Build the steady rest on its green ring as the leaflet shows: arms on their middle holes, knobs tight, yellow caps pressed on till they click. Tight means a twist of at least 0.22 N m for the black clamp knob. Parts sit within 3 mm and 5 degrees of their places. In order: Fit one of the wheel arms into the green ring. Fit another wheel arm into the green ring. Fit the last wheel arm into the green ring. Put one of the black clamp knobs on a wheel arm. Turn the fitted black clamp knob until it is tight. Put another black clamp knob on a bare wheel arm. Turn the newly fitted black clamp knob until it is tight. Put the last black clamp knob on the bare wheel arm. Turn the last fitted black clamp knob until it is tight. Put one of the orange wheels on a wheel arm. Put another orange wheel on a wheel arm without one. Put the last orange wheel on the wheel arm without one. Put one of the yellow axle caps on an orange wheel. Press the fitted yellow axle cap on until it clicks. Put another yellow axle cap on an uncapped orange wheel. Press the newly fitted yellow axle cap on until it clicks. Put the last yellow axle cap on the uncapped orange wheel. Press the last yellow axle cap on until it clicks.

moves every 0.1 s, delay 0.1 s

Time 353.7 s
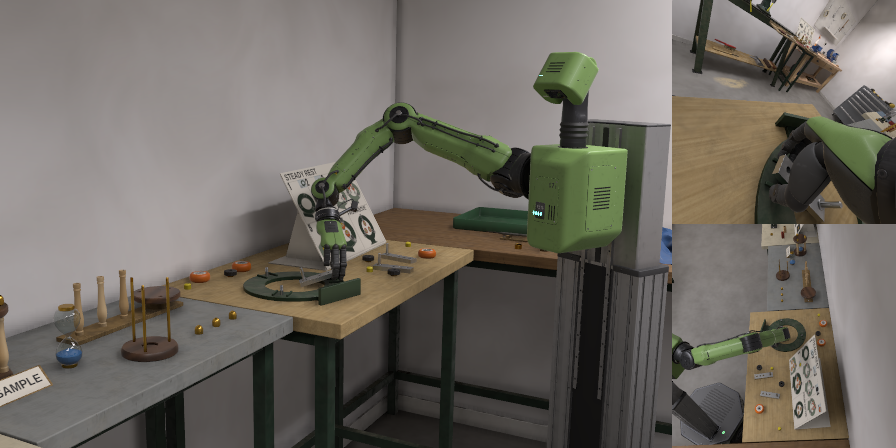C511 R501628750498600501519501402041t515518623i523574625m505575624r490540562e545534793

Ri501501501m501499501r500500503
Ri501499500m500495500
Rm500496500
Ri500499499m500498500
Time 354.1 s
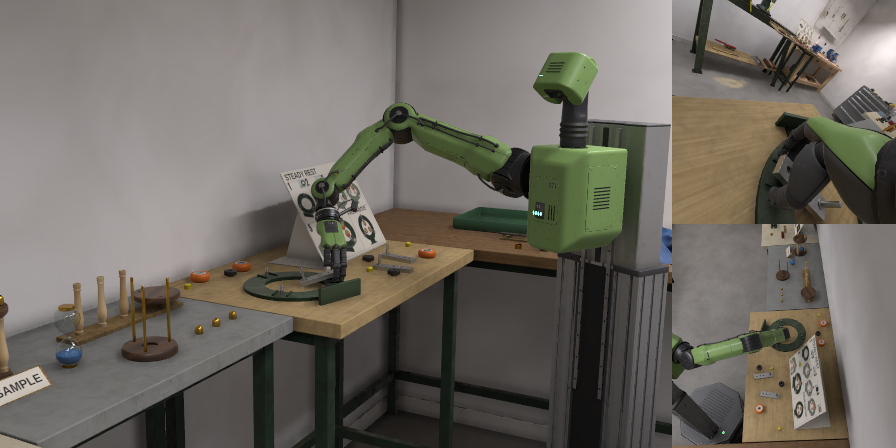C511 R501628750498600501518501402044t515518624i524576626m506577625r490541566e545534793

hold
R500500500
hold
R500497500
R500492500e500492500
R500485500e500484500
R501479500e500479500
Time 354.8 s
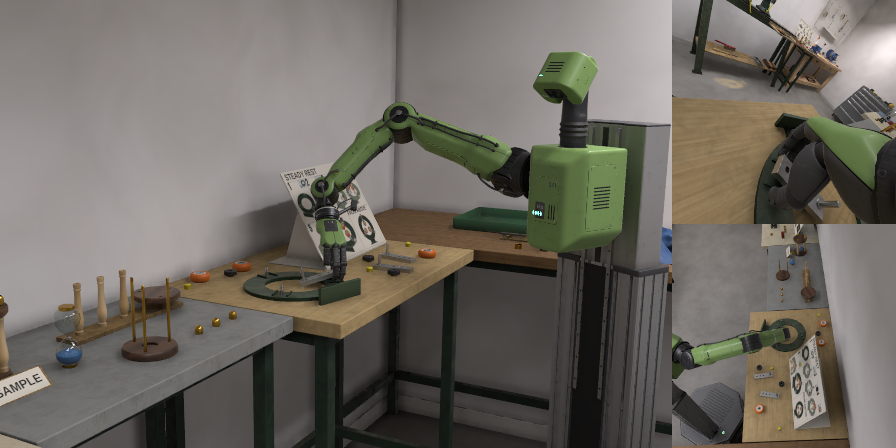C511 R501627750498600501518501402043t515518624i524575625m506576625r490541566e545533793

R501475500e501478501
R501472500e501476501
R501473500e501477500
R501477500e500478500
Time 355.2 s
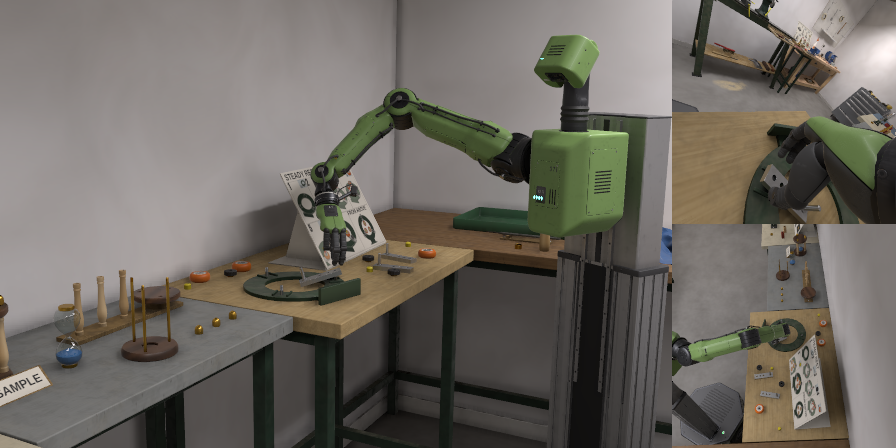C511 R501616750499600500519501402043t515518624i524575625m506576625r490541566e545523794

R501477500e500478500
R501478500e500478500
R501477500e500478500
R501478500e500478500
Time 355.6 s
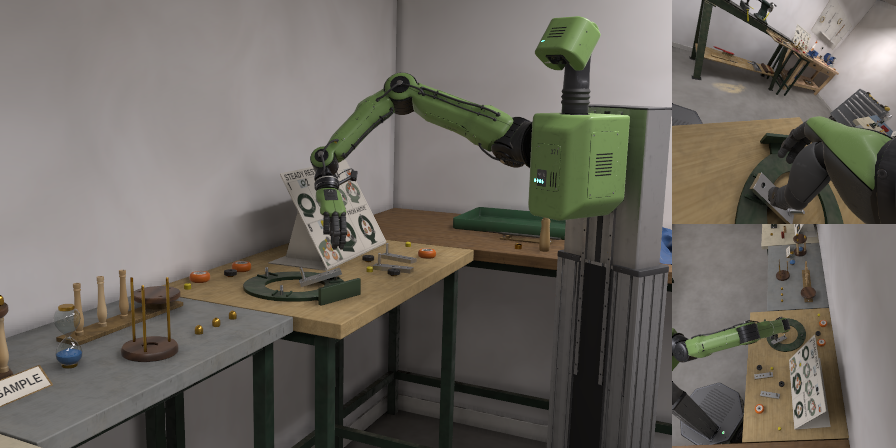C511 R500606750499600500519501402043t515518624i524575625m506576625r490541566e545513793

R501477500e500478500
R501477500e500478500
R501478501e500478500
R501482501e500480500
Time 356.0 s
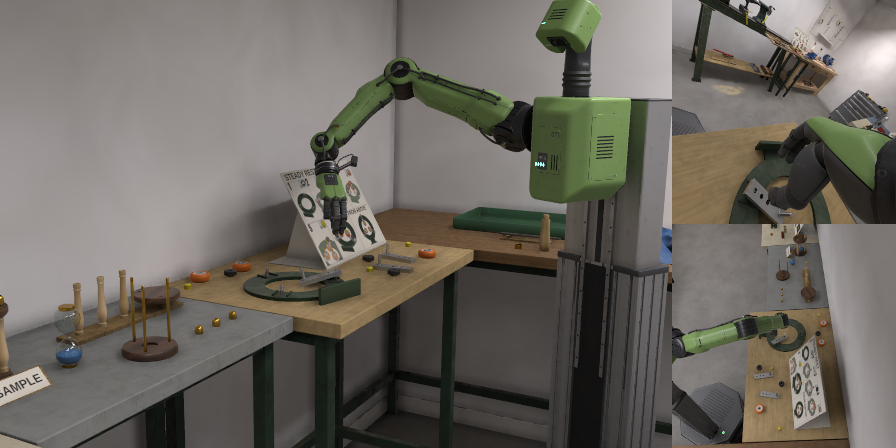C511 R501596750499600500519501402043t515518624i524575625m506576625r490541566e545503793

R501489500e500486500
R500495500
hold
hold
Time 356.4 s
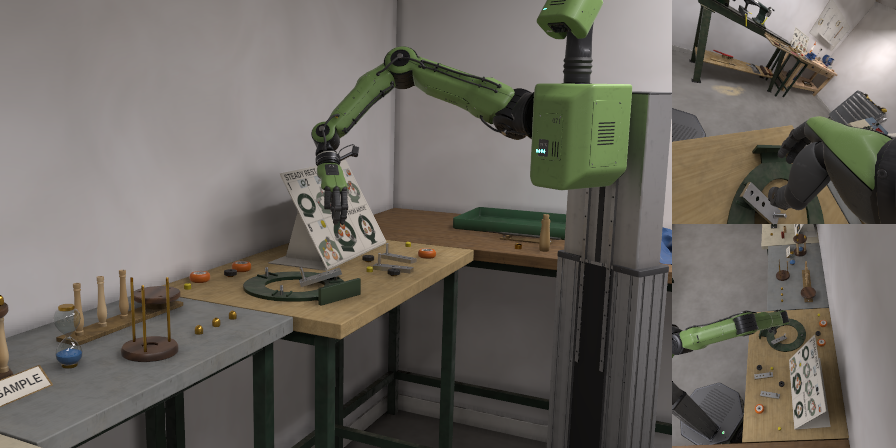C511 R501591750498600501519501402043t515518624i524575625m506576625r490541566e545497793

hold
hold
R504508501497507501500
R507517502495514501500
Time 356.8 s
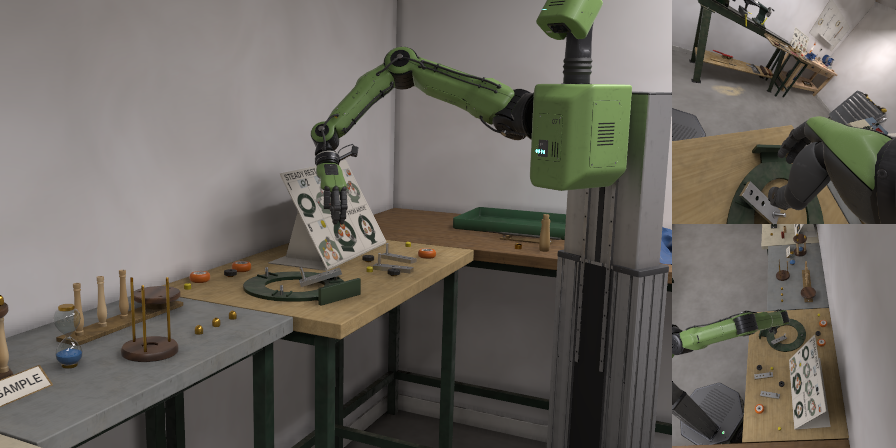C511 R501591750498600500517501402043t515518624i524575625m506576625r490541566e545497793

R510524502492520501500
R513526500490524501500
R516525496489526500500
R516521492489526500500
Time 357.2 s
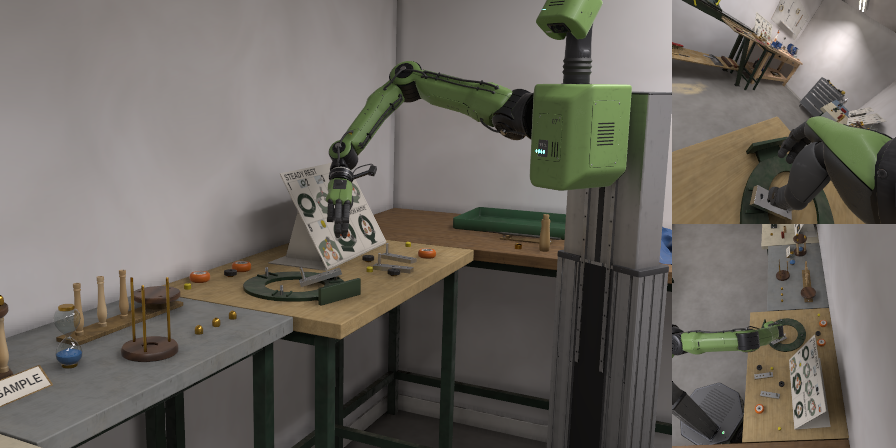C511 R506602750496599489486488402043t515518624i524575625m506576625r490541566e550506807

R516517490490526499500
R515514490489526498500
R508509491489526500500
R499504494491526502500
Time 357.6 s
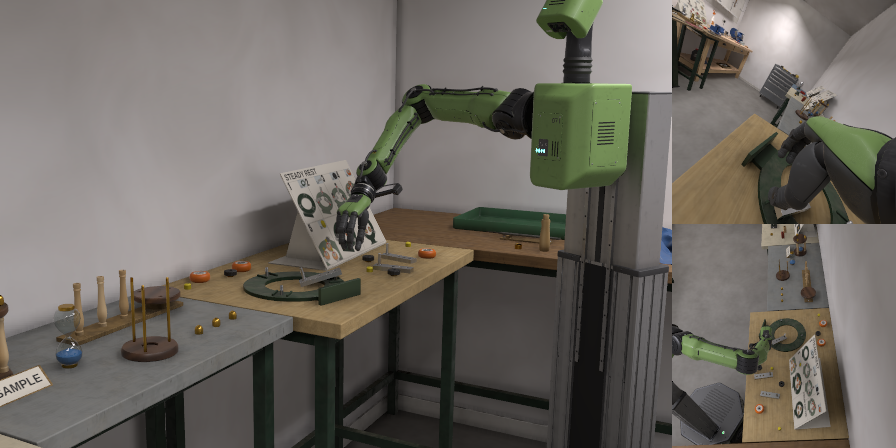C511 R512609746490596475449474418043t515518624i524575625m506576625r490541566e561521821

R488499500493526505500
R477495507494526507500
R467493516497526509500
R461492523499526510500
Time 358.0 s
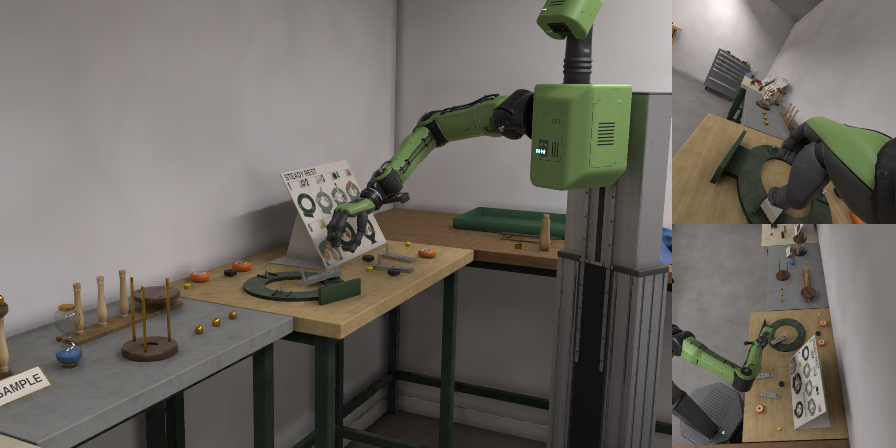C511 R504608747472592473424462447043t515518624i524575625m506576625r490541566e572540828

R459493528501526509500
R461495530502527507500
R466499529502528504500
R471503526501528500500
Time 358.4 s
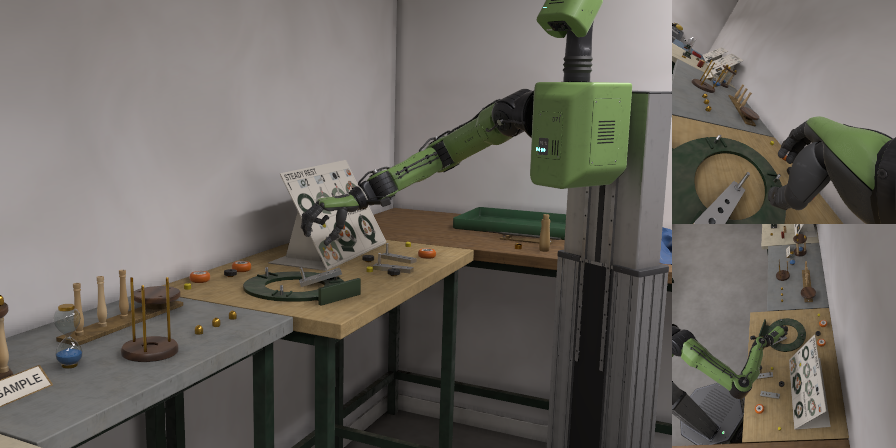C511 R487605760455588489414453479043t515518624i524575625m506576625r490541566e579557825

R477508519500528496500
R483511510499527492500
R491514498498524488500
R499515486496521484500
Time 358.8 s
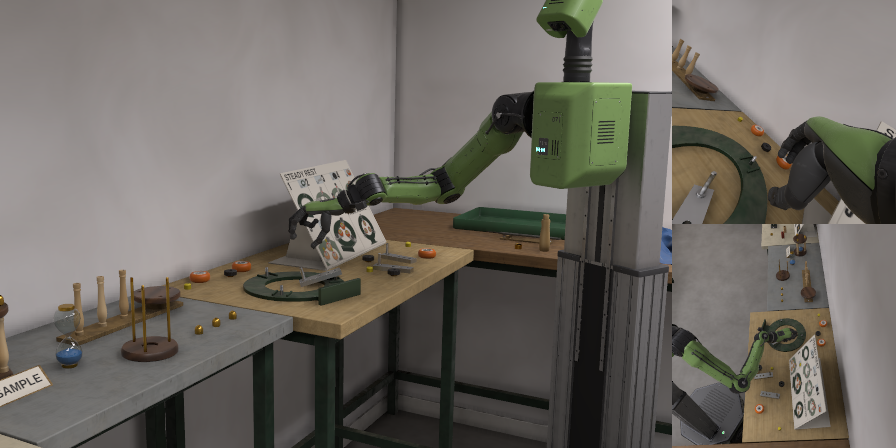C511 R479610767462592505409462516043t515518624i524575625m506576625r490541566e578578810

R506514471495517480500
R511511461495512478500
R512506462495506482500
R510502470496503487500
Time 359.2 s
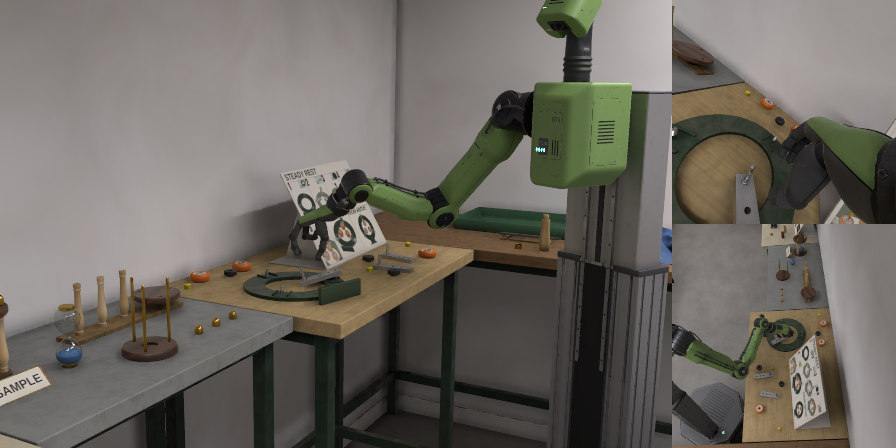C511 R483616753491600502408491538043t515518624i524575625m506576625r490541566e571591785

R506500484498501493500
R502500495
hold
hold
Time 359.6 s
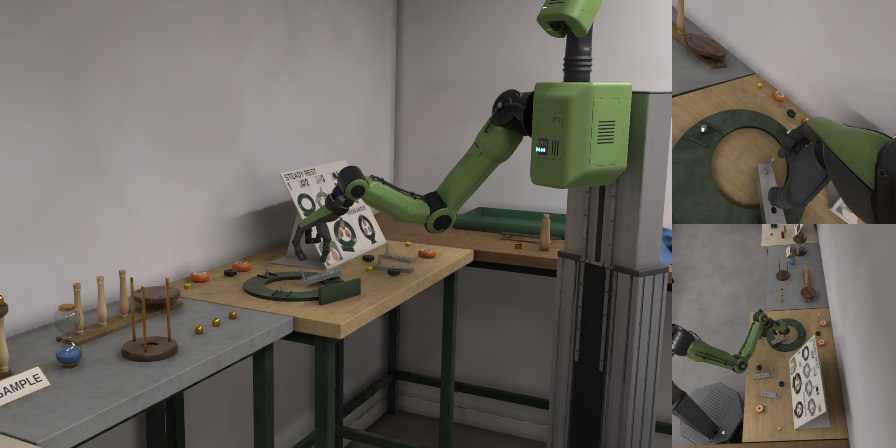C511 R486616747500600500408500540043t515518624i524575625m506576625r490541566e568592775

Re499503500
R500501500
R500502500
R500502500
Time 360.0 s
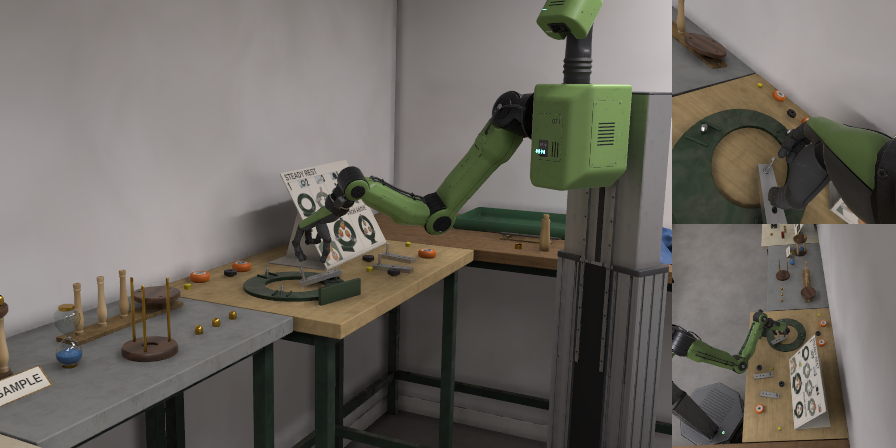C511 R486617747500600500408500540043t515518624i524575625m506576625r490541566e567593775

hold
hold
R500503499500499500500t500501500i500499500m500499500
R500508499500498500500t500504500i500496500m500495500
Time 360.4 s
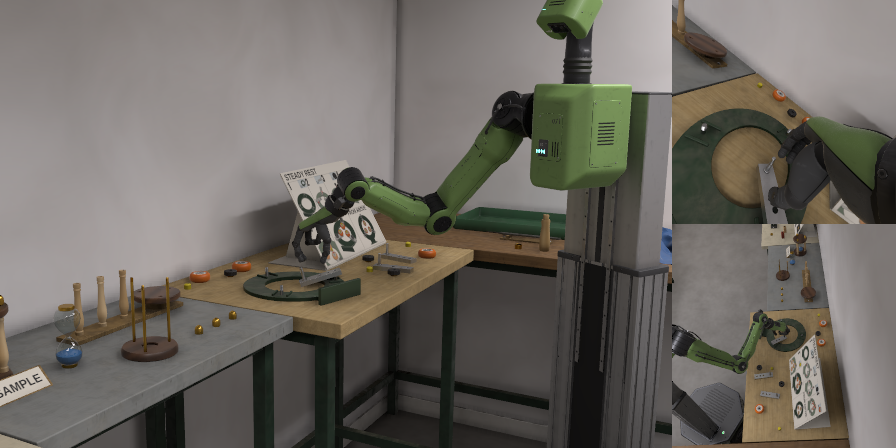C511 R486617747500600500408500539043t515518624i524575625m506576625r490541566e568593775

R500514499500497500500
R500518499500497500500t500504500i500496500m500495500
R500518499500497500500t500503500i500497500
R501522500t500499500i500502501m499500500
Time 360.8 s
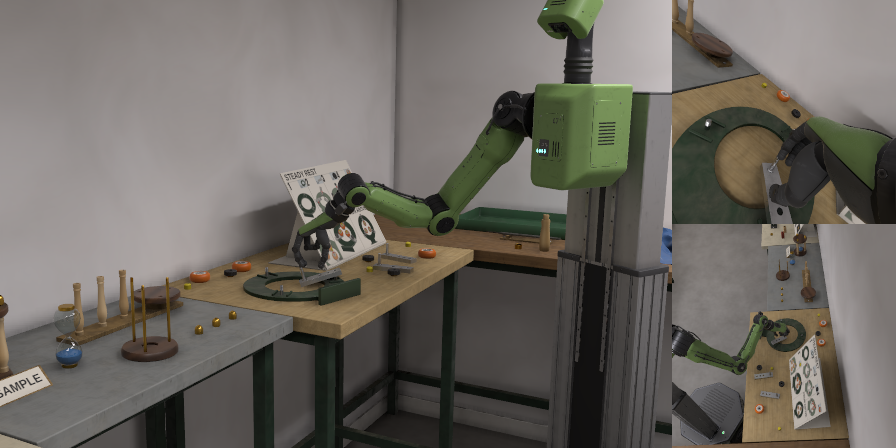C511 R485621746498600500407498535034t515522624i523571624m506570625r490541566e569594776

R501523500t500507499i500498500m500496499r500500499
R502522499501500495500t501518496i500493500m500491497r500500497
Rt502528491i500488498m500487495
Rt502522493i500487499m499490496r500500497
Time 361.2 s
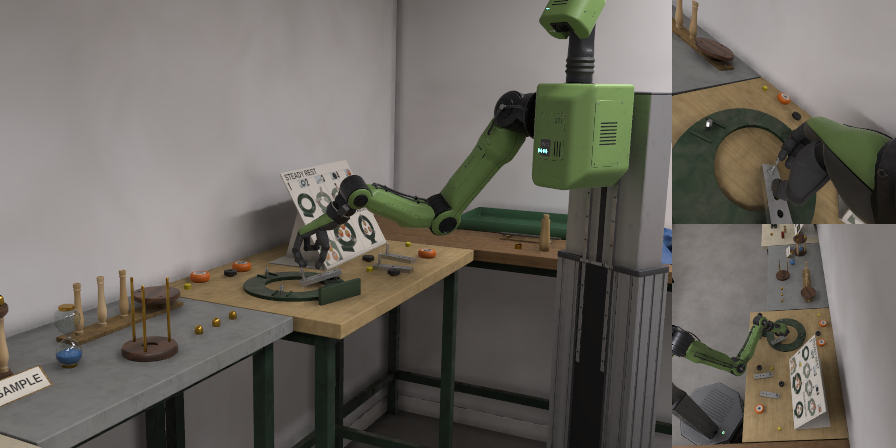C511 R485621747495600499406496534019t516533622i523570623m506564623r490541564e570594777

Rt499491504i501501502m500502503r500500503
R504521498t498486507i501501502m500503504
Rt498488506i501501502m501502504
Rt499500502i501501502m500497501r500500501
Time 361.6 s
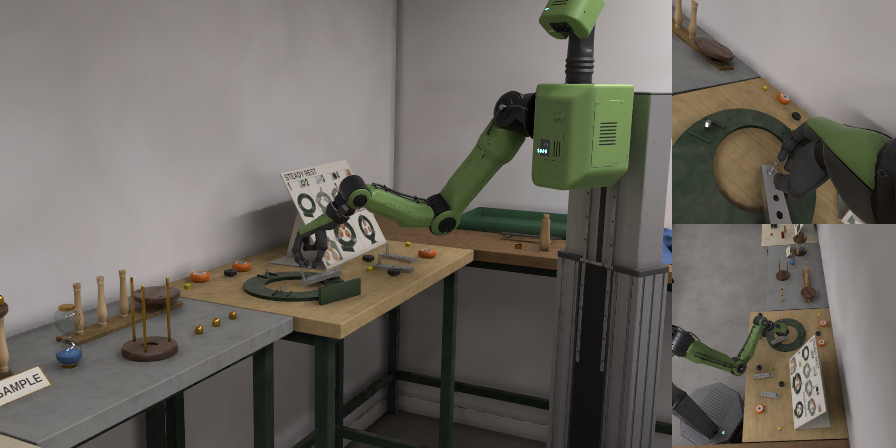C511 R484621747495600500406496534016t515534624i523569623m506562625r490541566e570594777

Rt500504500m500496500
Rt500505500m500495500
Rt500505500m500495500
Rm500495500
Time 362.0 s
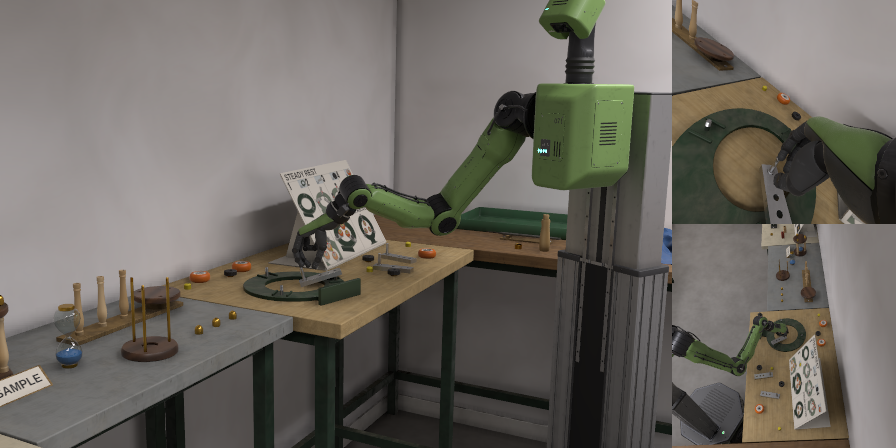C511 R484621747495600499406496534011t515537624i523569623m506557625r490541566e570594777

Rt500504500i501505502m500495500
Rt500504500m500496500
Rt500504499i500502502m500498499r500500499
Rt500504499i501500502m500498499r500500497
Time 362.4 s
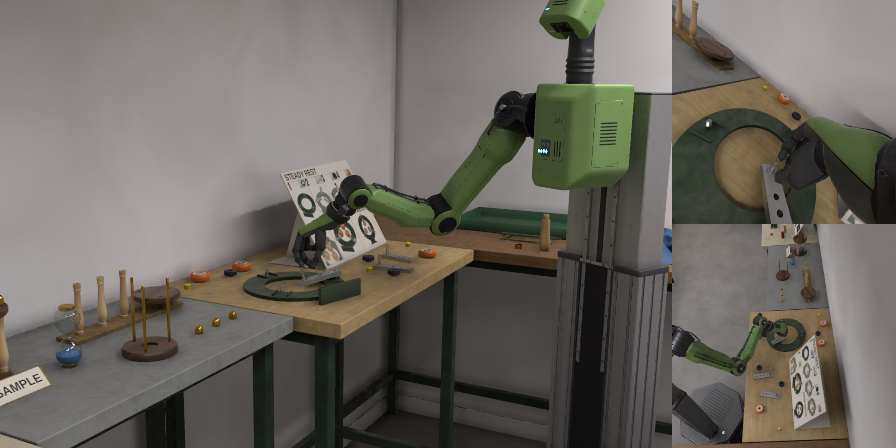C511 R485621747495600500406496534005t515541625i523570623m506552626r490541566e570594777

hold
Ri501500502r500500497
Rr500500497
Rt500502499
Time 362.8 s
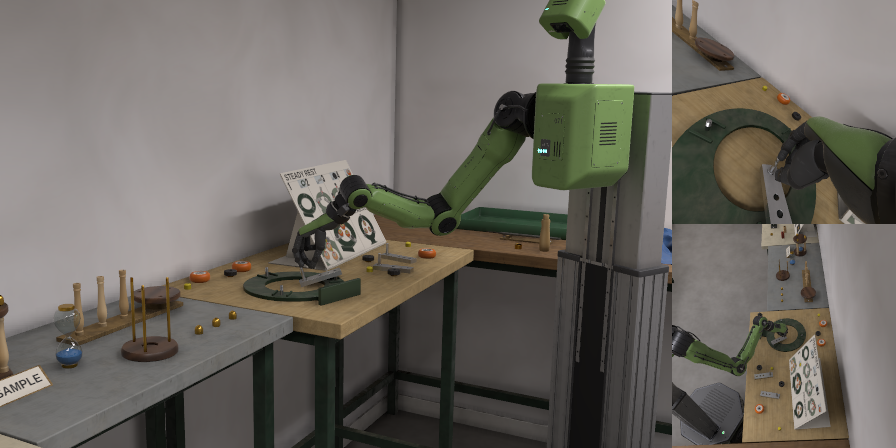C511 R485621747495600499406496534003t515543624i523570623m506552625r490541563e570594777

Rr500501498
hold
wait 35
R504519499
R504517499
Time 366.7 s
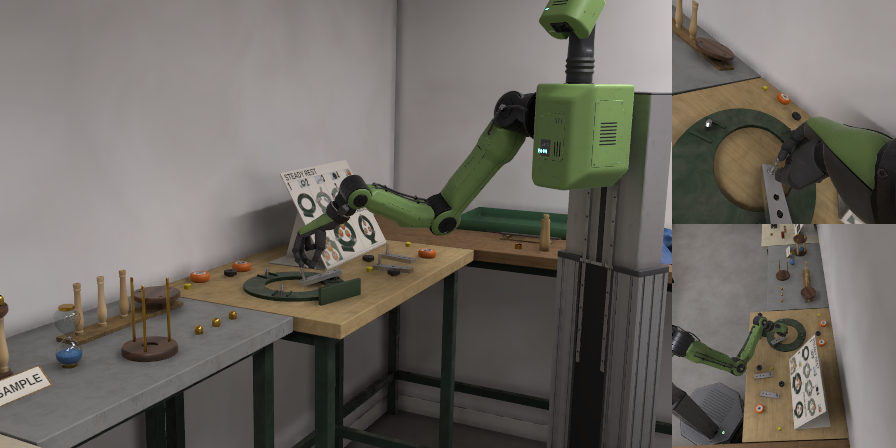C511 R485621747495600500406496534003t515543624i523570624m506552625r490542561e570594777

R504516498
hold
R503516496
R503516495500499495500
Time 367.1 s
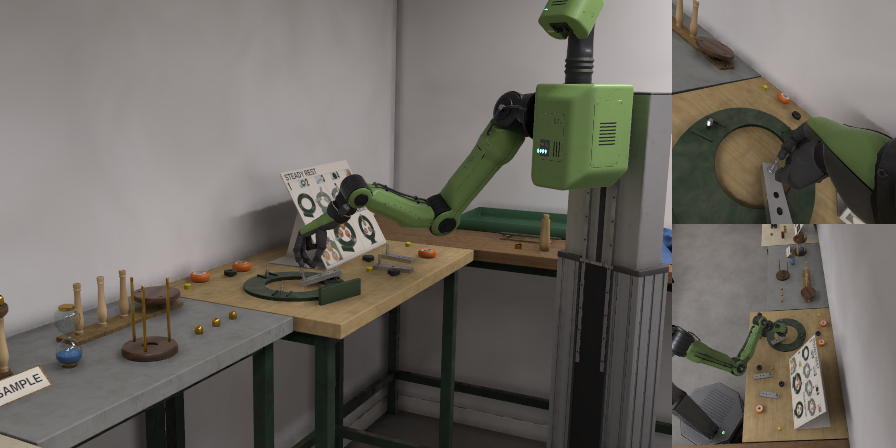C511 R485621746496600500406496534004t515543624i523572625m506552625r490542561e570594777

R503516495
R503517494500499496500
R503518496
R502519497i501496500
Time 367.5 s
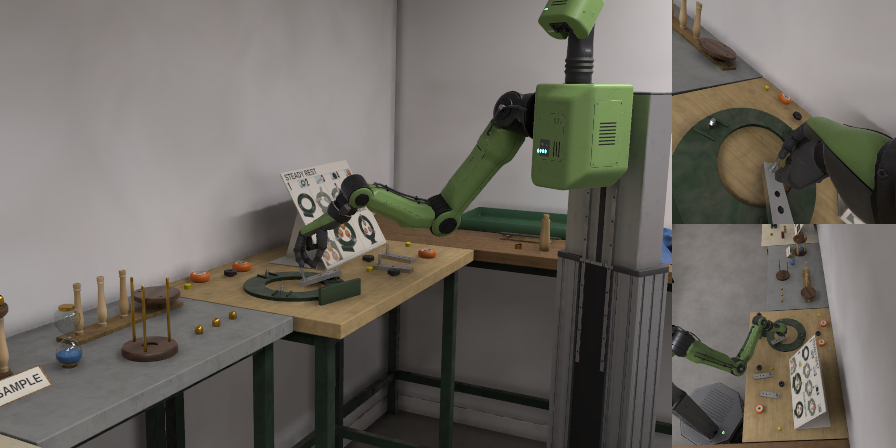C511 R486621746496600500406496533005t515543624i522574625m506552625r490542561e571595777

R501520498
R501522499
hold
hold
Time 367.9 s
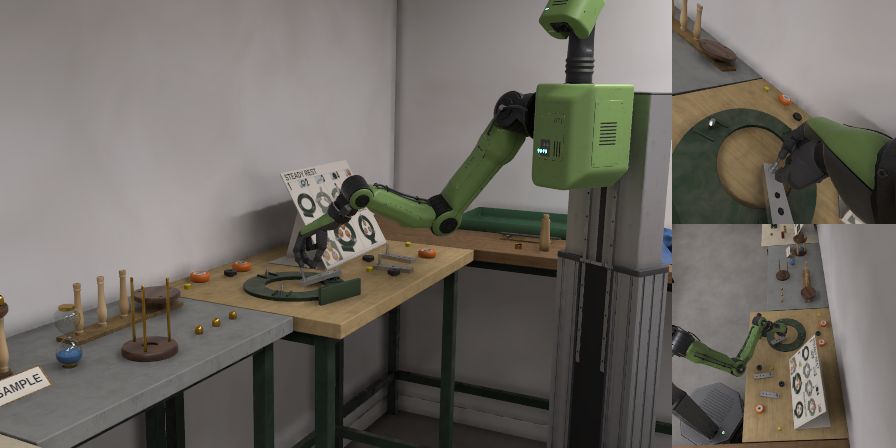C511 R485621746495600500406495532004t515543624i523573624m506552625r490542561e571595777

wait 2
Rm500499499
Rt500497500i501494501m500503500r500499502
Rt500492500i500490501m500507500r500499504
Rt500490501i501489501m500509500r500499505
Ri500488501
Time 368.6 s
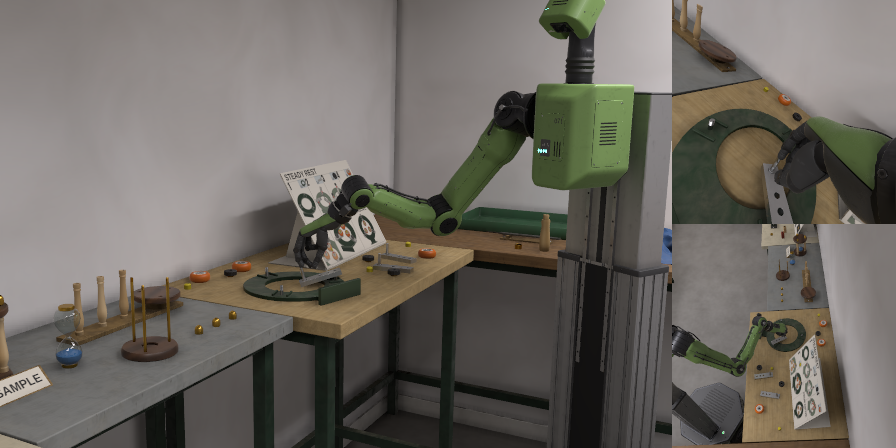C511 R485621746494600500406495532010t515539624i523572625m506556625r490541563e571595777

Ri500487499
Ri500485499
Ri500484498
R504520497501501493500i499483497
R504513496501502493500i499482496
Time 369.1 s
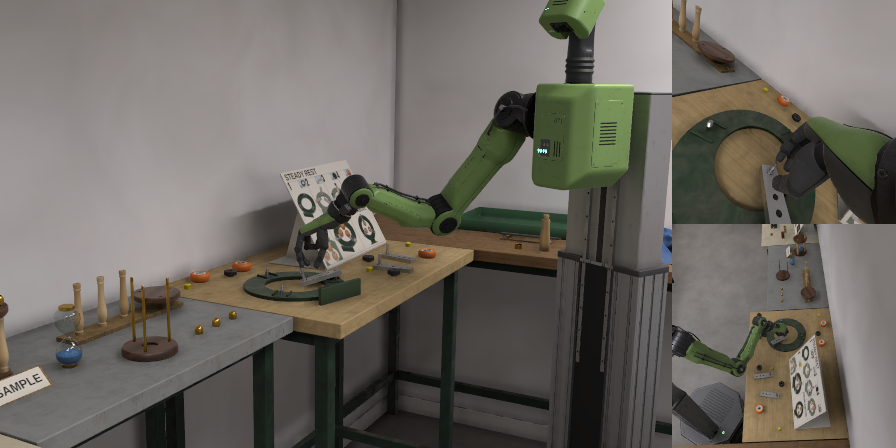C511 R485620747494600500406494533017t515533625i524569627m506561625r490540566e571594777

R506505497500504494500i498481495
R512495499500506495500i497480494
R517483503500507498500i500501499
R525487509500508499500i501509502
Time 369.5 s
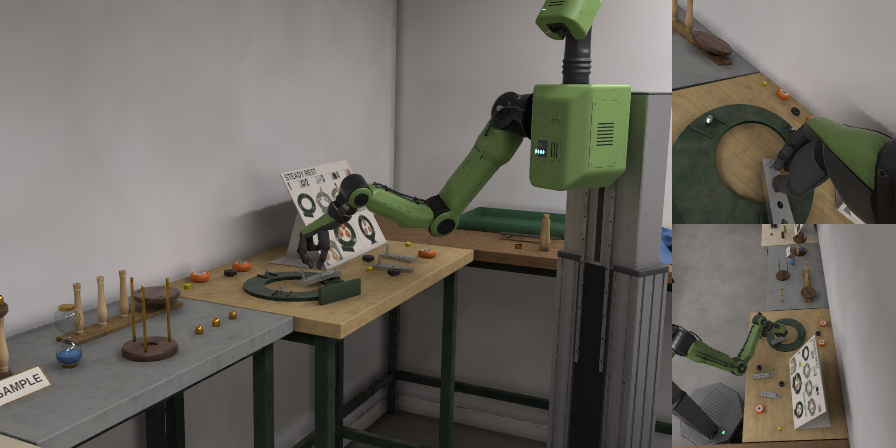C511 R487620747499600500407499538008t515533625i523551623m506561625r490540566e570595777

R529496512500508499500i501510503
R530500513500508499500i500506502
R528500512500508499500
R523500510500507499500
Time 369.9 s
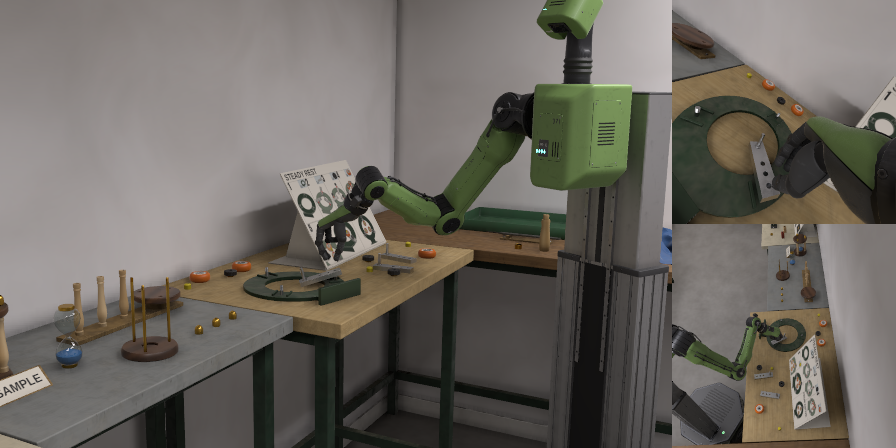C511 R499616751500600500413500549013t515533625i524560625m506561625r490540566e575595784

R516500507500505500500
hold
hold
hold
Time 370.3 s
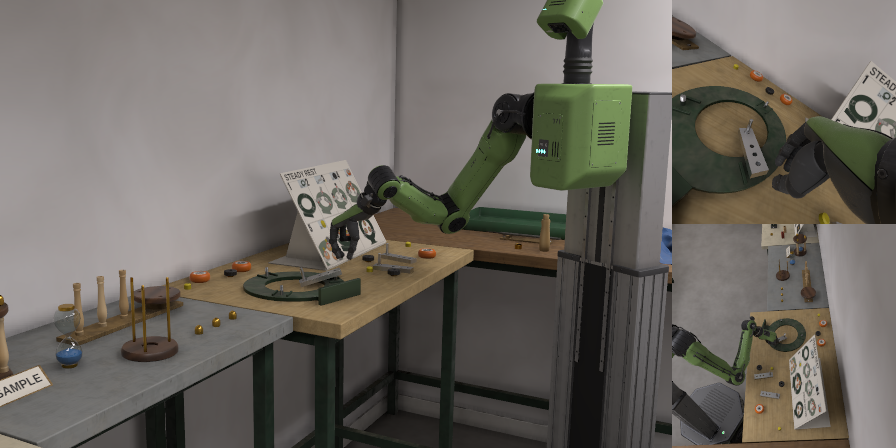C511 R506616755499600500416499555013t515533625i523561625m506561625r490540566e579595788

hold
R502507495500495500500t500507500i500495500m500495500
R502514491500490500500
R502518492500490500500i500494500m500495500
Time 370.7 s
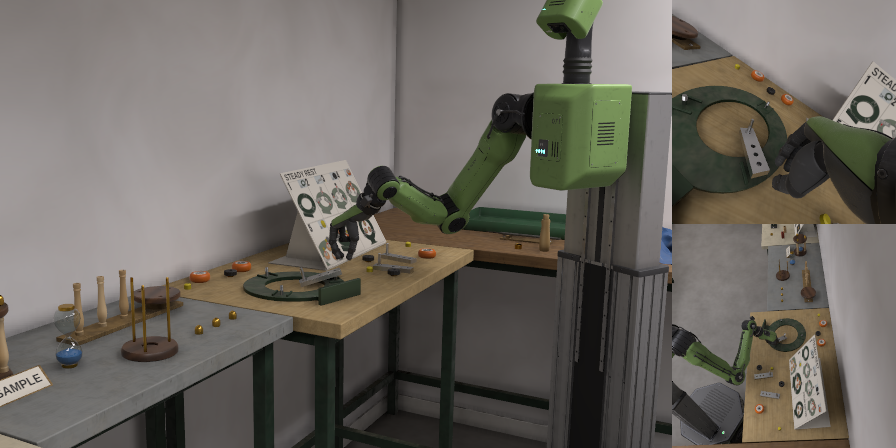C511 R506617754500600500415500553012t516533625i523560626m506560625r490540566e579595788

R501517495500493500500t500506500i500494500m500495500
R501511498i500494500m500495500
R500504499500499500500m500495500
Rt500506498i500499499m500498499
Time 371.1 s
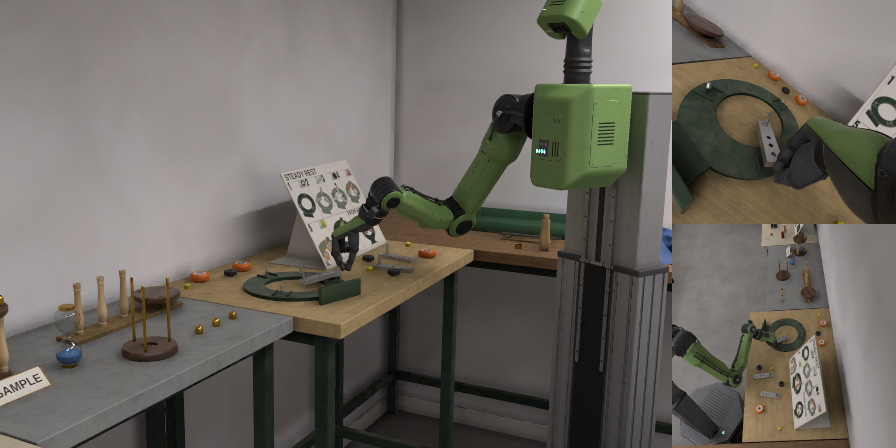C511 R507624752500600500410500543000t515540625i523551625m506554625r490540566e583597788

Ri500499499r500500498
R499500500
Rt501506498i500499500m500499500r500500497
R499502500r500500497
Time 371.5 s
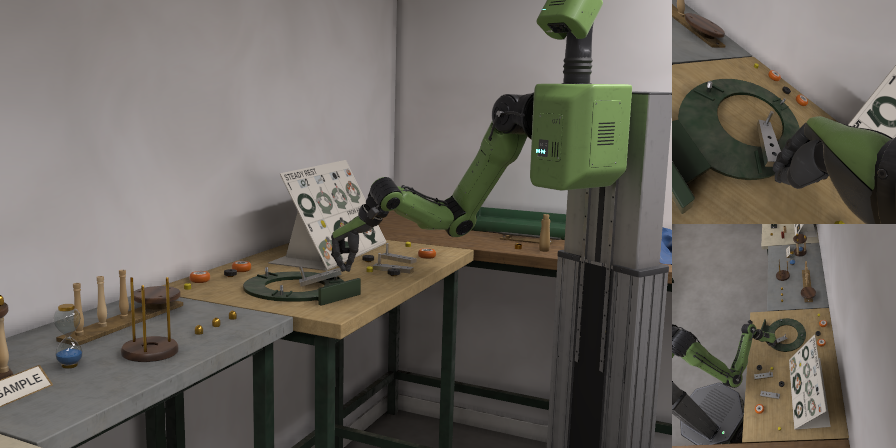C511 R507624752500600500410500543000t515542625i523550625m507552625r490540564e583597788

R499504500500499500500r500501498
R500506500501498500500r500501498
R500507500
R499507500500499500500
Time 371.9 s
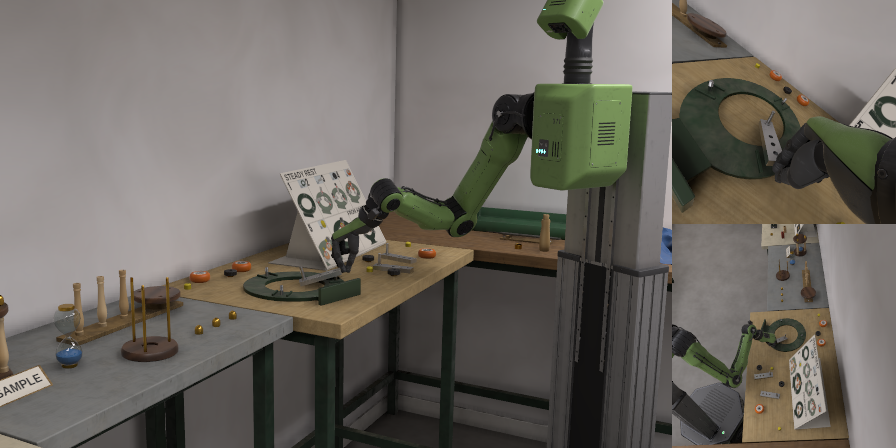C511 R507625751500600500409500542000t515542625i523549625m507552625r490541562e584597788

R499508500500499500500
R499508500500498500500t500506498
R498499500500500500500
hold
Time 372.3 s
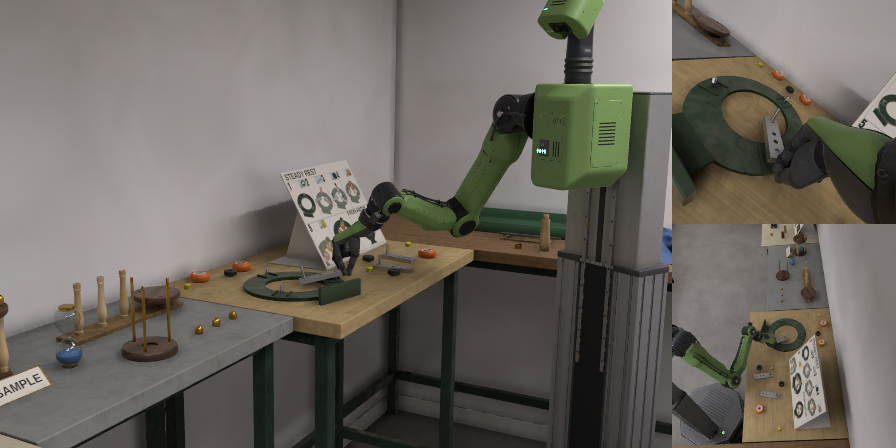C511 R508627752499600500408500540000t514541625i523548624m507552625r490541561e585598789

hold
hold
Ri501502500
Rt501505498
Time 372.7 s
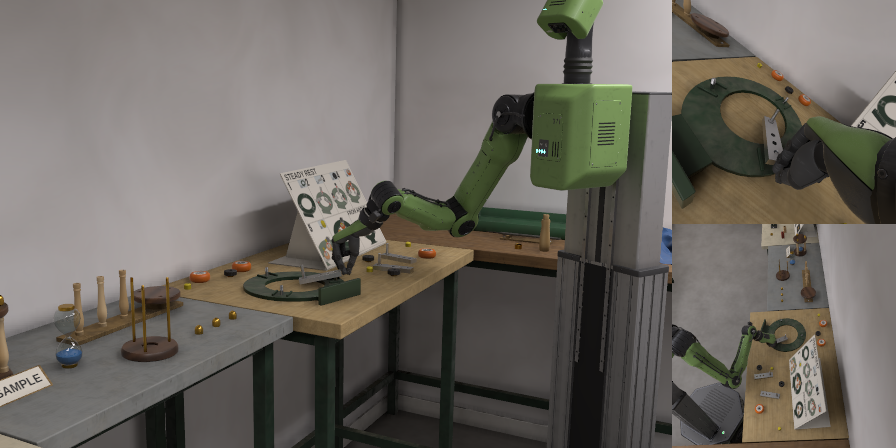C511 R507626752499600500409500540000t514541625i523548625m507552625r490541561e585598789

R498501499
R498503499500499499500
R498506500i501502501
R498507500500499500500
